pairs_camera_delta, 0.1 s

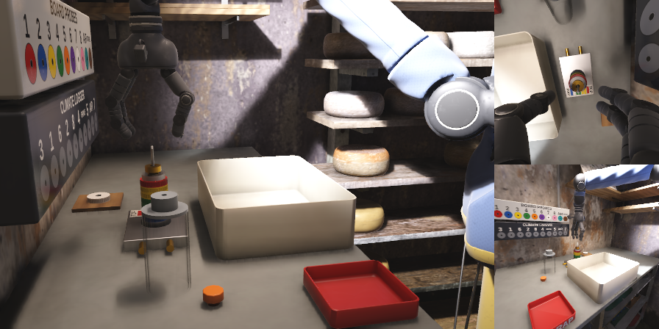R -184 -72 877, 1 97 25, -100 0 2, 75, tips 0 -49 177, 15 48 178, -15 48 178. Base. Camera 1222, -1 -97 -24

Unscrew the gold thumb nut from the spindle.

position x=+0 y=+24 z=+6 grip=-22 thumb thumb_x=+0 thumb_y=+12 thumb_z=+0 index index_x=+0 index_y=-12 index_z=+0 middle middle_x=+0 middle_y=-12 middle_z=+0 | base forward=+0 left=+0 turn_left=+0.0
